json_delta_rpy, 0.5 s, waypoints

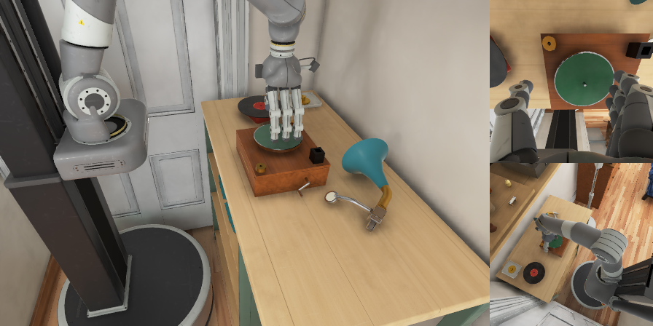R 529 -47 135, 0 -1 -100, -2 -100 1, 147, tips 0 -86 178, 30 85 179, 0 84 179, -30 84 179. Base. Camera 282 -742 550, 17 77 -62, 98 -21 1

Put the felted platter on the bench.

{"arm": {"position": {"x": -2.5, "y": -29.6, "z": 0.1}, "rotation": {"roll": 0.0, "pitch": 0.0, "yaw": -2.0}, "grip": 1.00, "thumb": {"thumb_x": 0.0, "thumb_y": -3.0, "thumb_z": -2.0}, "index": {"index_x": 0.0, "index_y": 1.0, "index_z": -1.0}, "middle": {"middle_x": 0.0, "middle_y": 2.0, "middle_z": -1.0}, "ring": {"ring_x": 0.0, "ring_y": 2.0, "ring_z": -1.0}}}
